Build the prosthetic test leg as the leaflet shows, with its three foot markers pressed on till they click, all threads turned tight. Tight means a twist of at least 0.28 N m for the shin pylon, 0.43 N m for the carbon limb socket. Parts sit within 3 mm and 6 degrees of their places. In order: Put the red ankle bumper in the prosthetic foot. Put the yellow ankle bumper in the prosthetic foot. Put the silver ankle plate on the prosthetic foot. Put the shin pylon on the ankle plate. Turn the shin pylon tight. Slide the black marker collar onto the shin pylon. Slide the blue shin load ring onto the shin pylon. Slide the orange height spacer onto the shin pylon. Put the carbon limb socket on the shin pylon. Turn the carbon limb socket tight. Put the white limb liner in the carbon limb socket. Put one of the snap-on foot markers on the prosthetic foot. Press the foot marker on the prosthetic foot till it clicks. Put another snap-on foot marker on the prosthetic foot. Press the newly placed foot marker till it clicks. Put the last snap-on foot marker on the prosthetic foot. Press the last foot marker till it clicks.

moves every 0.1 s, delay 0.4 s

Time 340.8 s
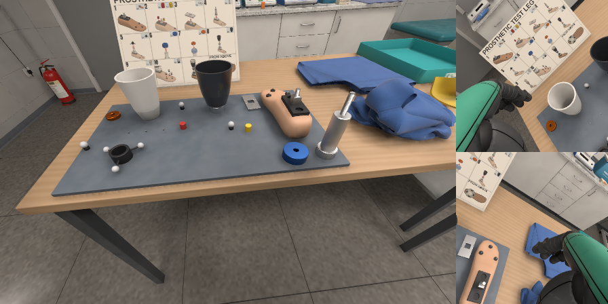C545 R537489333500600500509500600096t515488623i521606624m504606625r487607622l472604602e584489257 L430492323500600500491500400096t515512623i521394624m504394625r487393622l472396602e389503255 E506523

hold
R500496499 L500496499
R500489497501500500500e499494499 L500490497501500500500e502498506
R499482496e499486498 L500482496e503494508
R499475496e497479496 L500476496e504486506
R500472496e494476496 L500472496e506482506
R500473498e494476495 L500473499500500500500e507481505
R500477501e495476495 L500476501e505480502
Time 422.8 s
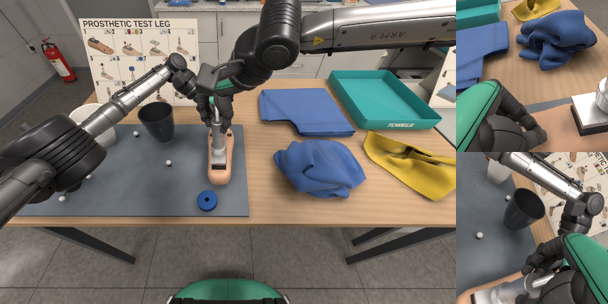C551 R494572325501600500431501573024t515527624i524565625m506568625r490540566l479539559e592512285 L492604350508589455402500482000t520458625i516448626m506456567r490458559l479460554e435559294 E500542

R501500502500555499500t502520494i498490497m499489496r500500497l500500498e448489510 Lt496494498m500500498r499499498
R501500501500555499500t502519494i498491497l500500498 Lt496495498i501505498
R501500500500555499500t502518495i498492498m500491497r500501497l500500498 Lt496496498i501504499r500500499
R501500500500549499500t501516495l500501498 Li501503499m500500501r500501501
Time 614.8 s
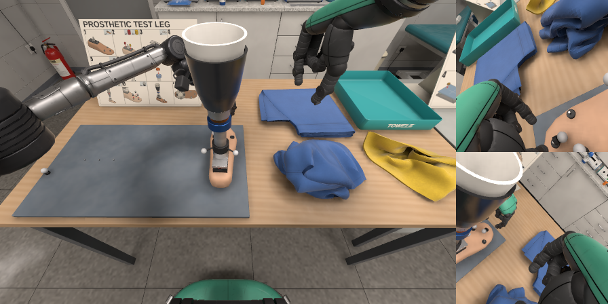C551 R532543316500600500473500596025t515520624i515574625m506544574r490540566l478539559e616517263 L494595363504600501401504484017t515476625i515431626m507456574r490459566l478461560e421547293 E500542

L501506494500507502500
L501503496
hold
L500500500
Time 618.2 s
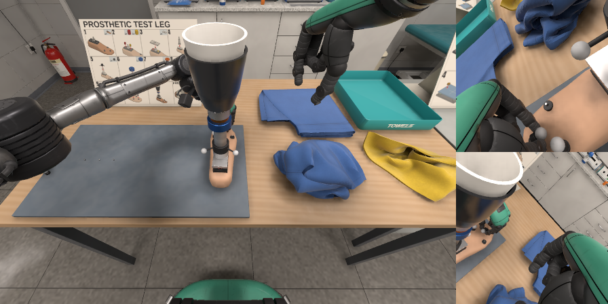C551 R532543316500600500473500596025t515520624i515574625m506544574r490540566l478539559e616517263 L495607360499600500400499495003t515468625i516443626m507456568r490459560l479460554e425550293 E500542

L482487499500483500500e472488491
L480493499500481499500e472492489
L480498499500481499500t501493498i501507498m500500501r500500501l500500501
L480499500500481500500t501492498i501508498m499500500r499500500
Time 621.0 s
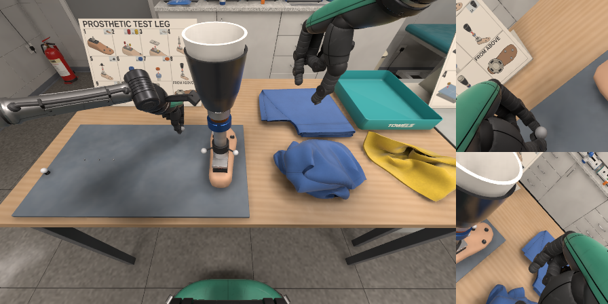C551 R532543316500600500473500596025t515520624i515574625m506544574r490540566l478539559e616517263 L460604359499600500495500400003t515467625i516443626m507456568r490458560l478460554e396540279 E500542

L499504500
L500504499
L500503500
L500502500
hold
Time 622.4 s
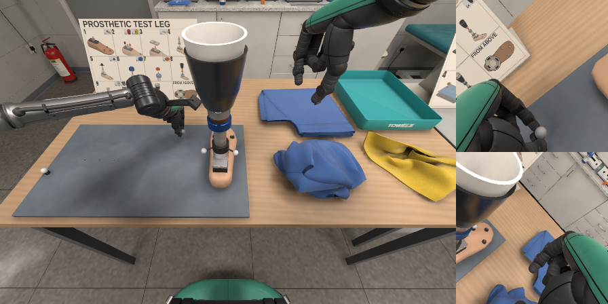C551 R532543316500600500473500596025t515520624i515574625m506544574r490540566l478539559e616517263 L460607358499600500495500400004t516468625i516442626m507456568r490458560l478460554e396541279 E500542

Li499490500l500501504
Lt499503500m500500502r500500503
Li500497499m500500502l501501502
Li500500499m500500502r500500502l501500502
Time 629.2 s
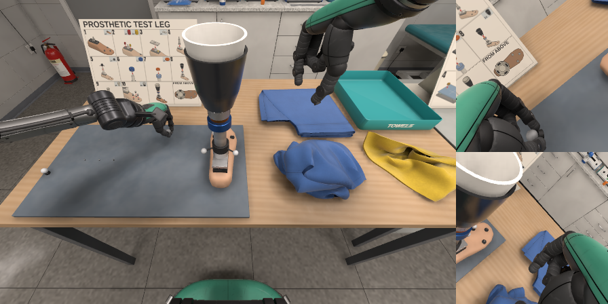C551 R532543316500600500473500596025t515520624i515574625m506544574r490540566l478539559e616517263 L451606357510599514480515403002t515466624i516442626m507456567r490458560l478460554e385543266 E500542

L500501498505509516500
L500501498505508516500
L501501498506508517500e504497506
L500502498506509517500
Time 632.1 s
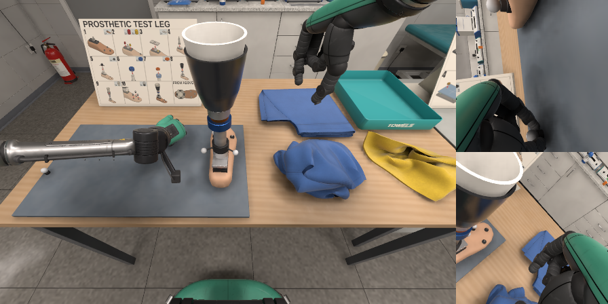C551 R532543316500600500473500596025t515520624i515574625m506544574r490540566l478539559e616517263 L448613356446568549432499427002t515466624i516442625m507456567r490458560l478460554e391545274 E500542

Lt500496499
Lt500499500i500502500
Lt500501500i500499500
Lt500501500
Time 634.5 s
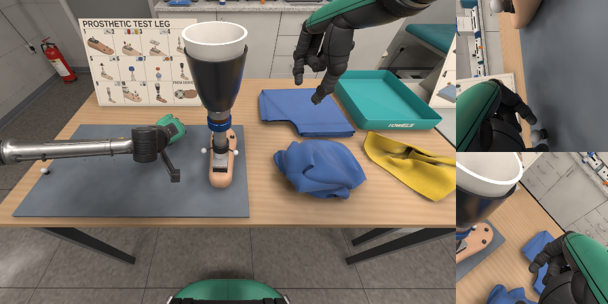C551 R532543316500600500473500596025t515520624i515574625m506544574r490540566l478539559e616517263 L448611355446568549432499427015t516474624i515432626m507457574r490460566l478461559e391544274 E500542

L497492502488499487500
L497493502488499487500
L497494502489498487500
L497495502489498487500
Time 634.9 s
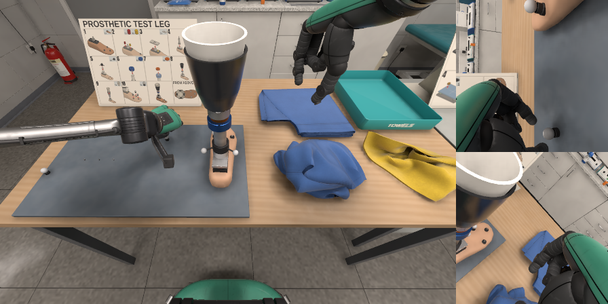C551 R532543316500600500473500596025t515520624i515574625m506544574r490540566l478539559e616517263 L448607356456581539433499426014t516473624i515432626m507457574r490460566l478461559e389540271 E500542

L498496502488499487500
L498496503488499487500
L497496502489499487500e500497500
L497496502490499488500
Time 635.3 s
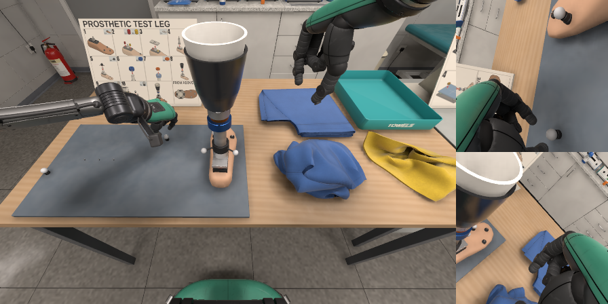C551 R532543316500600500473500596025t515520624i515574625m506544574r490540566l478539559e616517263 L448604356472593524434500425014t516473624i515432626m507457574r490460566l478461559e387537269 E500542

L498497502492499491500
L499499501494499493500
hold
hold
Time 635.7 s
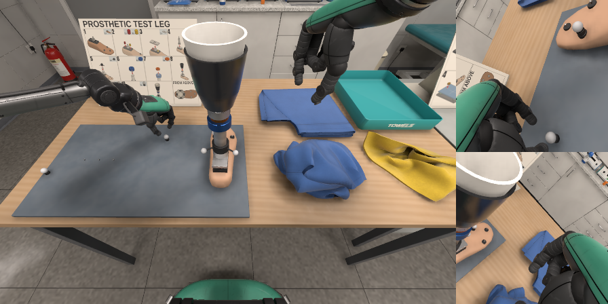C551 R532543316500600500473500596025t515520624i515574625m506544574r490540566l478539559e616517263 L447603356491599507435500424014t516473624i515432626m507457574r490460566l478461559e387536269 E500542

hold
L500506499
L500512499
L500517499
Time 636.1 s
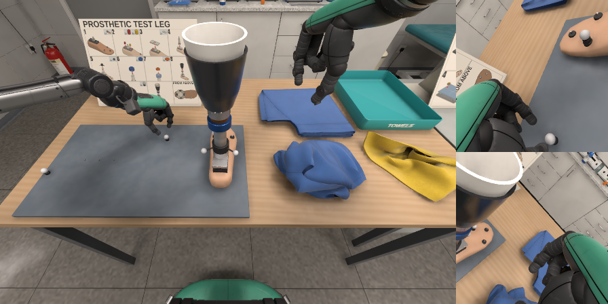C551 R532543316500600500473500596025t515520624i515574625m506544574r490540566l478539559e616517263 L447603356499600500436500423014t516473624i515432626m507457574r490460566l478461559e387537269 E500542

L500517499
L500515499
L500512500
L500507500
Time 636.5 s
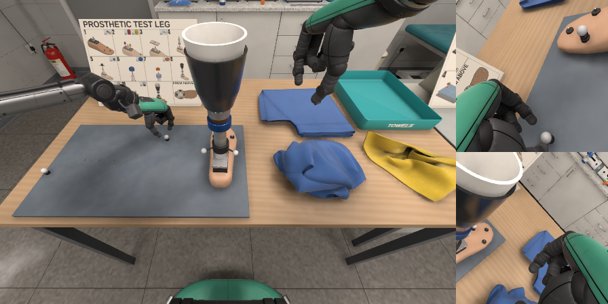C551 R532543316500600500473500596025t515520624i515574625m506544574r490540566l478539559e616517263 L447606356499600500436500423014t516473624i515432626m507457574r490460566l478461559e387538270 E500542

hold
hold
Lt499498500i500504500
Lt499495500i500506500
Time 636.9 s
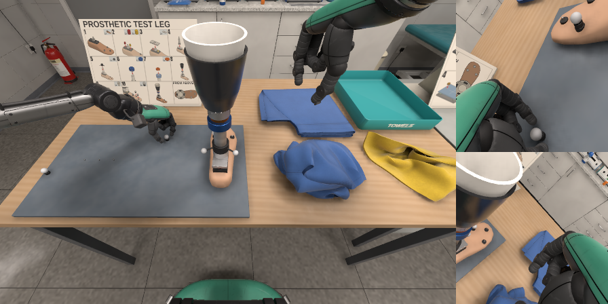C551 R532543316500600500473500596025t515520624i515574625m506544574r490540566l478539559e616517263 L447612356499600500436500423014t516473624i515432626m507457574r490460566l478461559e388540270 E500542

Li500506500
Lt500496500i501507500
Lt500496500i501506500
Lt500496500i501507500
Lt500499499i500503499
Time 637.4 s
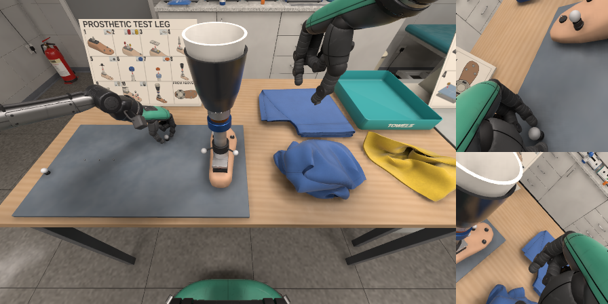C551 R532543316500600500473500596025t515520624i515574625m506544574r490540566l478539559e616517263 L447613356499600501436500423010t515471624i515435626m507457574r490460566l478461559e388541270 E500542

Lt501494498i501507497m500500499r500500499l501500499
Lt501491497i501508496m500500497r500500497l501499497
hold
Li501507498m500500497r500500497l501500498
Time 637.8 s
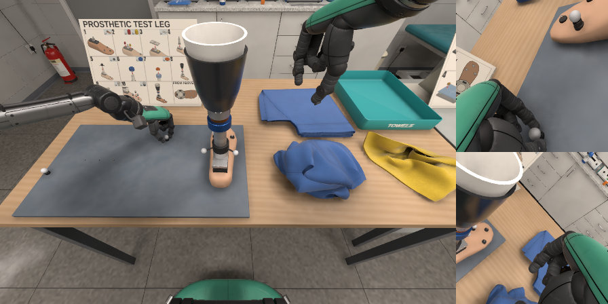C551 R532543316500600500473500596025t515520624i515574625m506544574r490540566l478539559e616517263 L447613356499600501436500423003t515468625i516441627m507457574r490460566l478461559e388541270 E500542

Lm500500497r500500497l500500498
Lm500500497l500500498
L500499500i501508498m500500497r500500497l500500498
L500495500m500500497l500499498
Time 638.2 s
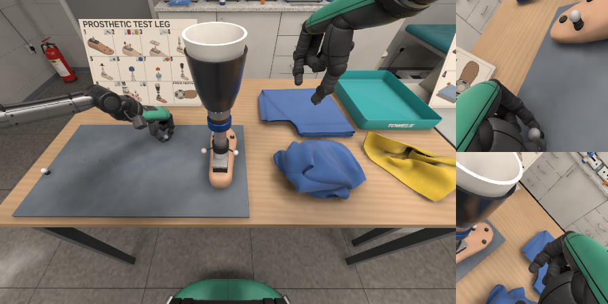C551 R532543316500600500473500596025t515520624i515574625m506544574r490540566l478539559e616517263 L447613356499600501436500423002t515467624i516443625m507456572r490460564l479460557e388541270 E500542

L500490500m500500497r500499497l500499498
L501484500500501500500
L505480501500502500500m500499498r500499498l500499499e501491502
L519482503499508500500e508493510
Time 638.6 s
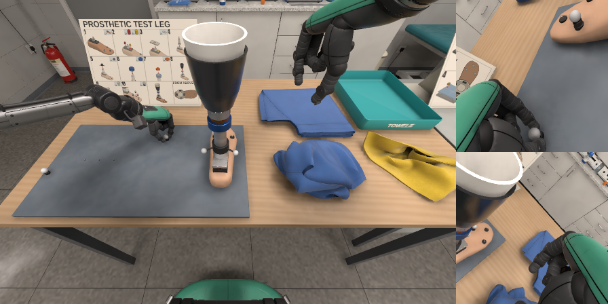C551 R532543316500600500473500596025t515520624i515574625m506544574r490540566l478539559e616517263 L447613356499600500436500423002t515467624i516443626m507456568r490460561l479460554e388541270 E500542

L534487504499514500500e516498519
L542490505500518500500m500500499r500499499e522501524
L545489506500519500500
L546490506500519499500
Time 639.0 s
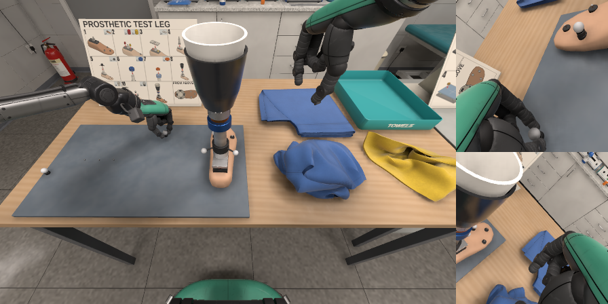C551 R532543316500600500473500596025t515520624i515574625m506544574r490540566l478539559e616517263 L448607356499600501435500424002t515467624i516443626m507456565r490459558l478459552e388538270 E500542

L545491505500519499500
L545490505500519500500
L545491505500518500500e538501522
L542496505501517499500e538502519
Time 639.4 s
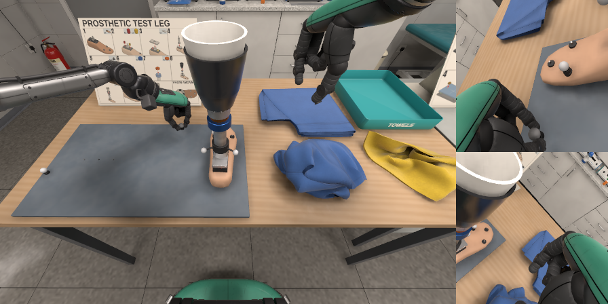C551 R532543316500600500473500596025t515520624i515574625m506544574r490540566l478539559e616517263 L464601358499600500418499442003t515467624i516443626m507455564r490458557l478458552e396538279 E500542

L536502505501515499500
L523511503500510500500
L509517501
L501512500
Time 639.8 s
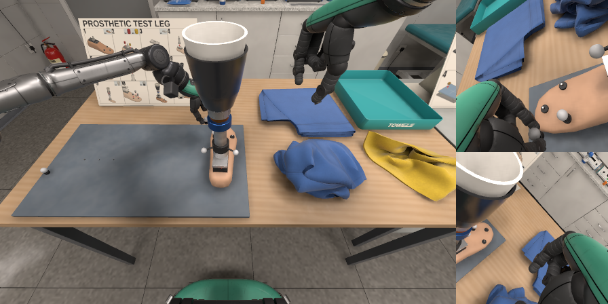C551 R532543316500600500473500596025t515520624i515574625m506544574r490540566l478539559e616517263 L484597361499600499405499467003t515467624i516443626m507455564r490458557l478458552e411540290 E500542

hold
L499500500501500500500
hold
hold
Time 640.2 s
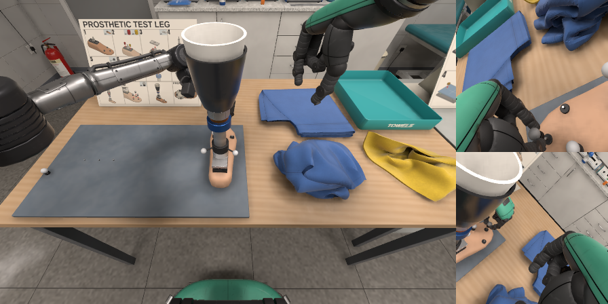C551 R532543316500600500473500596025t515520624i515574625m506544574r490540566l478539559e616517263 L494602362499600500402499482003t515467624i516443626m507455564r490458557l478458552e423544294 E500542

L500501500
L501502500501500499500
L501503499502500499500
L500503499502500499500
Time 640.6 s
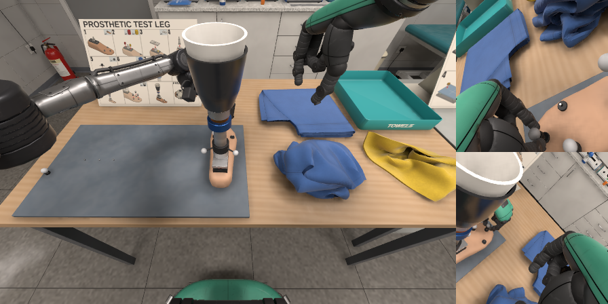C551 R532543316500600500473500596025t515520624i515574625m506544574r490540566l478539559e616517263 L494603363499600500402499482003t515467624i516443626m507455564r490458557l478458552e423544294 E500542

L500502500
L500502500
L500502500
L500503500
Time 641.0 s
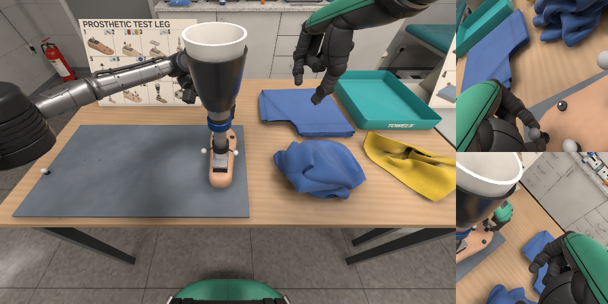C551 R532543316500600500473500596025t515520624i515574625m506544574r490540566l478539559e616517263 L495604363500600502402500482003t515467624i516443626m507455564r490458557l478458552e422545294 E500542

L500503500
L500502500
hold
hold
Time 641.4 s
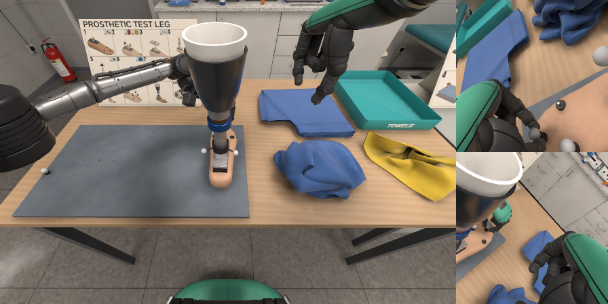C551 R532543316500600500473500596025t515520624i515574625m506544574r490540566l478539559e616517263 L495605363500600503402501483003t515467624i516443626m507455564r490458557l478458552e422546293 E500542

Lt501494499i501506498
Lt500498500i500502500
Lt500501500i500499500
Lt500501500i500499500
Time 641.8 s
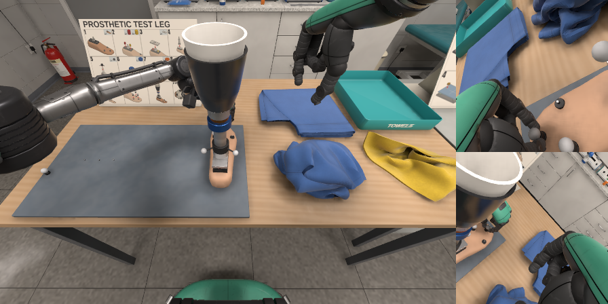C551 R532543316500600500473500596025t515520624i515574625m506544574r490540566l478539559e616517263 L495606363500600503402501482003t515467624i516443626m507455564r490458557l478458552e422546294 E500542

Lt500502500i500498500
Lt500502500i499498500
Lt500505500i499493500m500500502r500501501l500501501
Lt500503500m500502504r500501504l501502503
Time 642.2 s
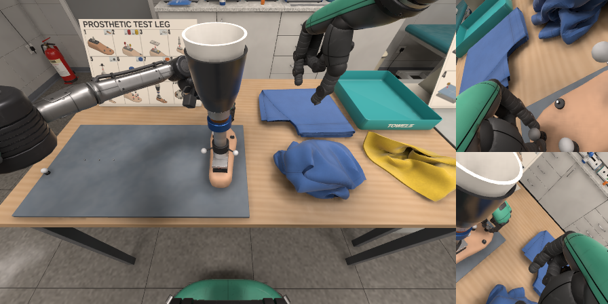C551 R532543316500600500473500596025t515520624i515574625m506544574r490540566l478539559e616517263 L495606363500600503402501483005t515468624i516442626m507455564r490458557l478458552e422546294 E500542

Li500495499m500502505l500501503
Lm500500502r500501507l501502503
L500499500m500501504r500501505l501502503
L500494500r500501504l501501503
L500488500m499501504
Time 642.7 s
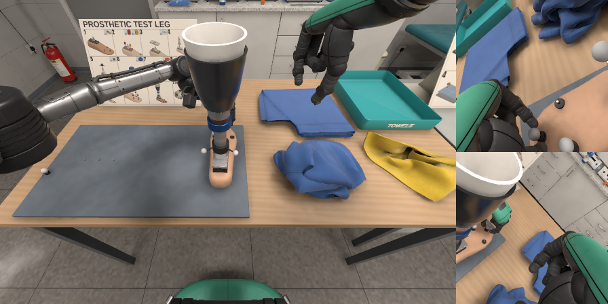C551 R532543316500600500473500596025t515520624i515574625m506544574r490540566l478539559e616517263 L495606363500600503402501483011t514473624i515436626m507456566r490459558l478459553e422546293 E500542

L500485500
L500487499i500501500l500500501
L500492499m500499501l500500501
Lm500499501l500500501
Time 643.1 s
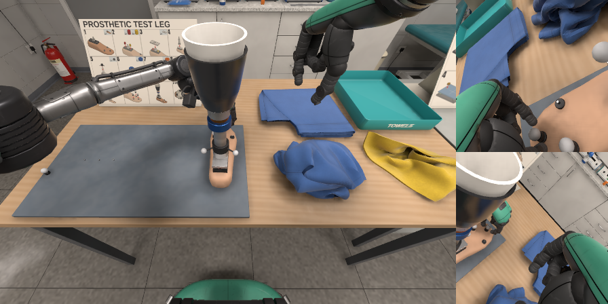C551 R532543316500600500473500596025t515520624i515574625m506544574r490540566l478539559e616517263 L495605363500600503402501483012t515473624i515434625m507458571r490460565l479462557e422546293 E500542

Lm500499501
Lt501497500i500501500m500499501
L500500500t501495500i500504500
Lt500495500
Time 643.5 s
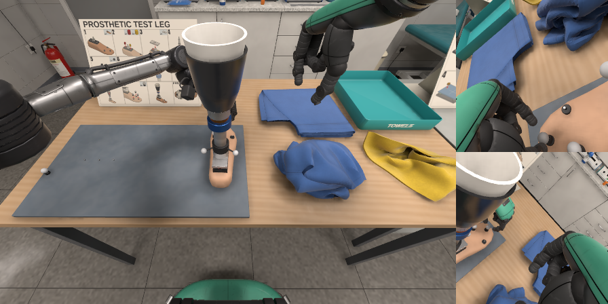C551 R532543316500600500473500596025t515520624i515574625m506544574r490540566l478539559e616517263 L495600363500600503402501483012t515473624i515434625m506458573r490460566l479461559e421544294 E500542

Lt500496500i500504500
Lt500496500i500504500
Lt500496500i500504500
Lt500496500i500504500
Lt500496500i501504500
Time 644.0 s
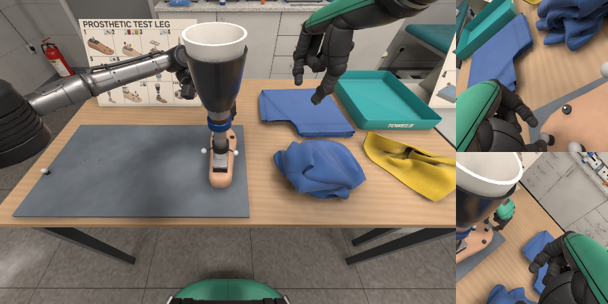C551 R532543316500600500473500596025t515520624i515574625m506544574r490540566l478539559e616517263 L495600363500600503402501482006t515468624i516437625m506457574r490460566l479461559e421544294 E500542

Lt500496500i501505500
Lt500496500i501505500
Lt500495500i500505500
Lt500497499i500503499
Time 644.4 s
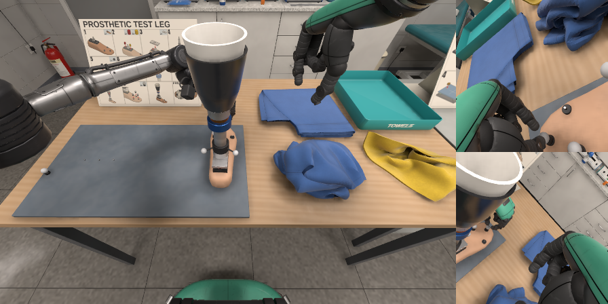C551 R532543316500600500473500596025t515520624i515574625m506544574r490540566l478539559e616517263 L495600363500600503402501482000t515464624i516441625m506457574r490460566l479461559e421544294 E500542

Lt500491497i501509497m500500498r500499499l500499499
L499502500t501485495i503516494m500500497r500500497l500500498
L498504500500501500500t500495499i500502499m500500497l501500497
L499505500t500497500i499499501m500500497r500499498l500499498
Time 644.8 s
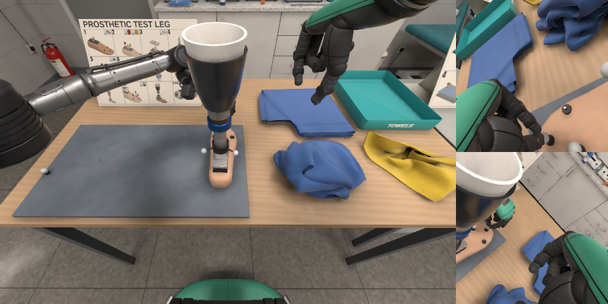C551 R532543316500600500473500596025t515520624i515574625m506544574r490540566l478539559e616517263 L495600363500600503402501482000t515460625i517446626m506457574r490460566l479461559e421544294 E500542

L500505499t501496499i499500500m500500501r500499500l500499500
L500506499t501488496i502510496m501500500
L499508500t502484495i503513495m500500498r499500498l500500499
L500510500t502481493i503516493l500500498
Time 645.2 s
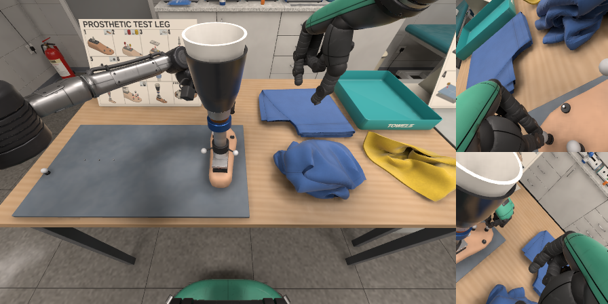C551 R532543316500600500473500596025t515520624i515574625m506544574r490540566l478539559e616517263 L494601363500600503401501483000t515460625i517450625m506456571r490460563l479461557e421544294 E500542

L499511500499500501500t502484495i502514494m500500497r500500497
Lt501489497i500509497m500500497r500499498l500499498e501500501
Lm500500499r500499499
L499511499m500500501l501500500
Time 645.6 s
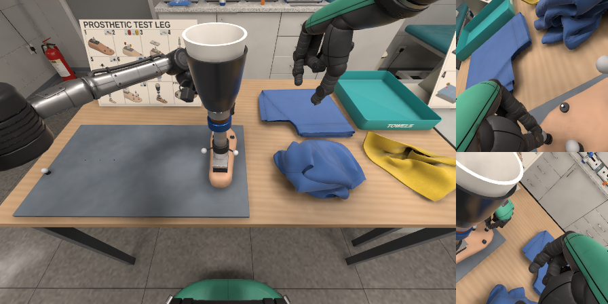C551 R532543316500600500473500596025t515520624i515574625m506544574r490540566l478539559e616518263 L495602363501600503401501483000t515459625i518449626m507456570r490459563l479460557e421545294 E500542

Lt501494498i500505498m500500503r500500502l501501502
L500508500t501495498i500504499m500500503r500501503l501501503
L500499500t501498499i499500500m500500503r500501504l500501503
L497488499m500500503r500500502
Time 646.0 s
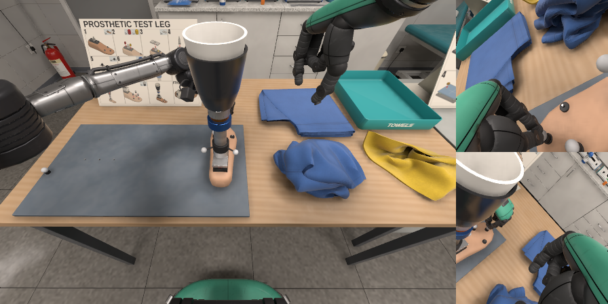C551 R532543316500600500473500596025t515520624i515574625m506544574r490540566l478539559e616517263 L495602363501600503401501483000t515458625i518449626m506456567r490459560l478459554e422544294 E500542

L483483495499498500500t501501500i499496501r500500502l500500502
L467485490498497499500t501508500i499490501m500500502r500500502
L454493487497497499500t501513499i498484500m500500502l500500502e463495482
L448499485497496499500t500512499i498484500e461497478
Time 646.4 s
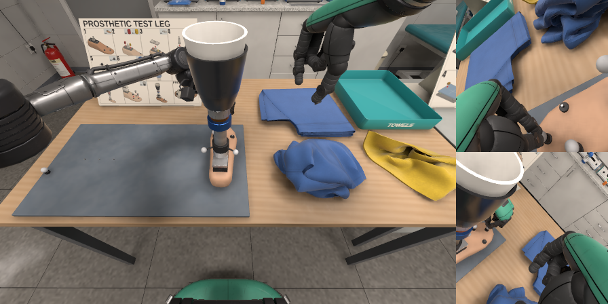C551 R532543316500600500473500596025t515520624i515574625m506544574r490540566l478539559e616517263 L494601363500600503401500483000t514460625i517449625m506457570r490459563l479460557e422544294 E500542

L446502485497496499500i499490499r500500501e462499475
L446503485497496499500t500503500i500498499e465500474
L446503485497496499500e468500473
L445503485496496500500
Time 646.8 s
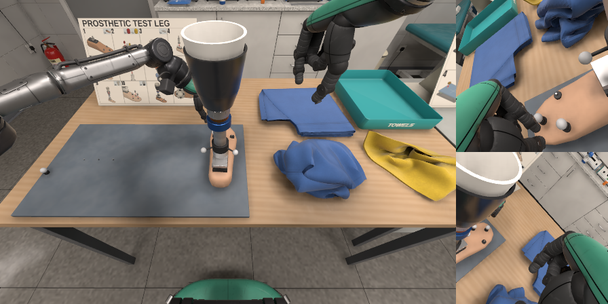C551 R532543316500600500473500596025t515520624i515574625m506544574r490540566l478539559e616517263 L482596359501600500402501480003t515466625i515440627m506457573r490460565l479461559e410541289 E500542

L445503485496496500500
L445504485497496499500
L446503485497496499500
L446503484497496500500e483496476
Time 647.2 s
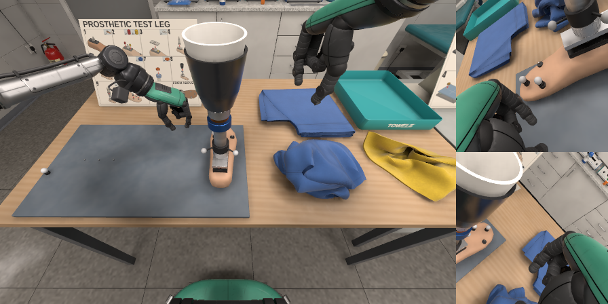C551 R532543316500600500473501596025t515520624i515574625m506544574r490540566l478539559e616517263 L459597352502600497404502473014t515474624i515433626m507456574r490460566l478461560e394541277 E500542

L446502485497496500500
L445502485497496499500
L445503485497496499500
L445504485496496500500
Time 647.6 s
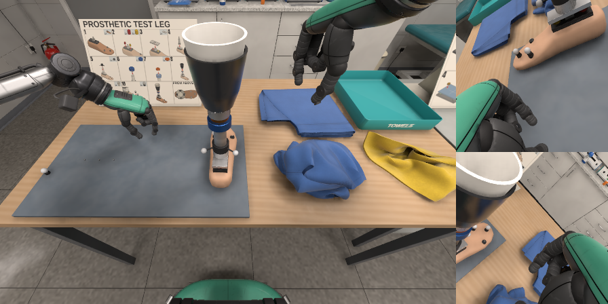C551 R532543316500600500473500596025t515520624i515574625m506544574r490540566l478539559e616517263 L435599345504600493405502467014t515474624i515433626m507456574r490460566l478461560e384542265 E500542

L446503485496496500500
L446503485497496500500
L446503485497496500500
L446503485497496499500e499498499
